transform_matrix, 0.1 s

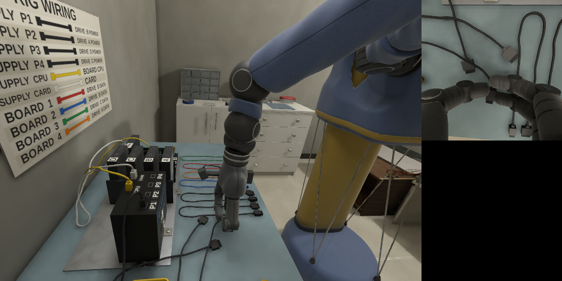R 419 -812 833, 7 -6 -100, -100 0 -7, 3, tips 0 -15 158, 15 6 158, -15 15 161. Base. Camera 787 -901 1231, -91 9 -41, 7 100 7
matrix: 0.001 -0.998 0.068 0.419 -0.998 -0.005 -0.055 -0.812 0.056 -0.068 -0.996 0.833; gripper: 0.003; thumb: 0.000 -0.015 0.158; index: 0.015 0.006 0.158; middle: -0.015 0.015 0.161
base: 0.000 0.000 0.000

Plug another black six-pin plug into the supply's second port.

matrix: 0.001 -0.998 0.069 0.414 -0.998 -0.005 -0.056 -0.849 0.056 -0.069 -0.996 0.842; gripper: 0.000; thumb: 0.000 -0.003 0.150; index: 0.015 -0.001 0.154; middle: -0.015 0.001 0.154
